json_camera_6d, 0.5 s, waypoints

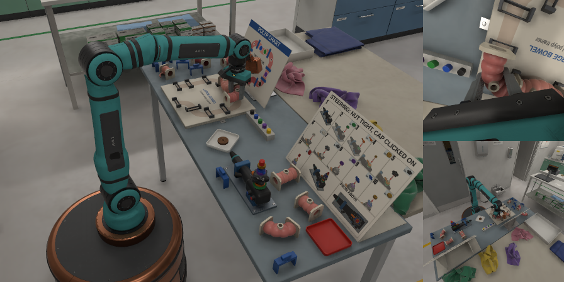R 107 -198 1690, 1 78 62, -80 -36 47, 40. Base. Camera 1848, 0 -78 -63
{"arm": {"position": [0.107, -0.198, 1.690], "rotation": [-0.597, 0.503, -0.625, -0.802, -0.364, 0.474], "gripper": 0.040}, "base": [0.000, 0.000, 0.000]}

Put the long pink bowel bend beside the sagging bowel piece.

{"arm": {"position": [0.105, -0.192, 1.704], "rotation": [-0.580, 0.513, -0.633, -0.815, -0.357, 0.457], "gripper": 0.030}, "base": [0.000, 0.000, 0.000]}
